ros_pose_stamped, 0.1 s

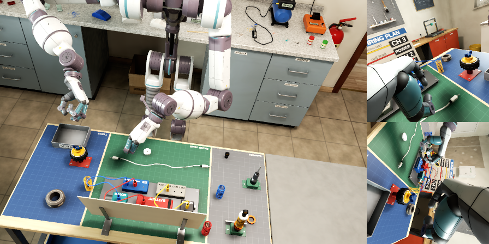R 571 -375 207, 72 -38 -58, 47 88 0, 12, tips 24 36 133, 26 81 135, 9 54 92. L 614 -90 107, 13 -31 -94, -93 29 -23, 12, tips 24 -36 133, 26 -81 135, 8 -54 93. Base. Camera 1475 116 1293, -67 0 -74, -10 99 10
right_pose: {position: {x: 0.5709, y: -0.3745, z: 0.2072}, orientation: {x: 0.216, y: 0.861, z: -0.110, w: 0.447}}
right_gripper: {position: 0.0117}
right_thumb: {thumb_x: 0.0239, thumb_y: 0.0357, thumb_z: 0.1330}
right_index: {index_x: 0.0260, index_y: 0.0812, index_z: 0.1352}
right_middle: {middle_x: 0.0086, middle_y: 0.0543, middle_z: 0.0925}
left_pose: {position: {x: 0.6141, y: -0.0904, z: 0.1065}, orientation: {x: 0.572, y: -0.802, z: 0.169, w: 0.037}}
left_gripper: {position: 0.0118}
left_thumb: {thumb_x: 0.0239, thumb_y: -0.0356, thumb_z: 0.1330}
left_index: {index_x: 0.0261, index_y: -0.0813, index_z: 0.1354}
left_middle: {middle_x: 0.0083, middle_y: -0.0542, middle_z: 0.0929}
base: {forward: 0.0000, left: 0.0000, turn_left: 0.000}

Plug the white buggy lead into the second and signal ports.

right_pose: {position: {x: 0.5709, y: -0.3744, z: 0.2067}, orientation: {x: 0.216, y: 0.862, z: -0.110, w: 0.446}}
right_thumb: {thumb_x: 0.0242, thumb_y: 0.0354, thumb_z: 0.1330}
right_index: {index_x: 0.0260, index_y: 0.0811, index_z: 0.1347}
right_middle: {middle_x: 0.0086, middle_y: 0.0546, middle_z: 0.0918}
left_pose: {position: {x: 0.6041, y: -0.1113, z: 0.1019}, orientation: {x: 0.608, y: -0.764, z: 0.188, w: 0.105}}
left_gripper: {position: 0.0120}
left_thumb: {thumb_x: 0.0239, thumb_y: -0.0356, thumb_z: 0.1331}
left_index: {index_x: 0.0253, index_y: -0.0810, index_z: 0.1353}
left_middle: {middle_x: 0.0086, middle_y: -0.0544, middle_z: 0.0924}
base: {forward: 0.0000, left: 0.0001, turn_left: 0.000}
